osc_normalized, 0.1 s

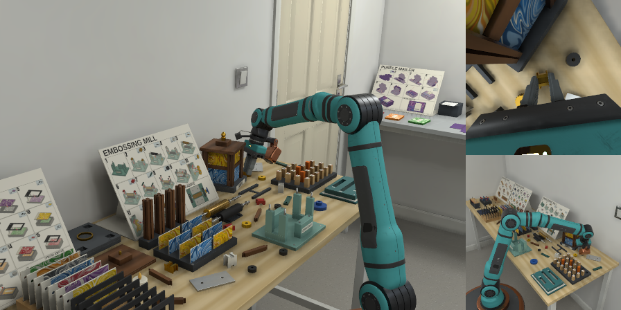R 703 -371 24, 19 24 -95, 79 -61 0, 21. Base. Camera -57 1508 756, 38 -87 -31, -91 -41 2

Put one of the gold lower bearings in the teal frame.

[0.000, 0.000, 0.080, 0.000, 0.000, 0.000, 1.00, 0.000, 0.000, 0.000]
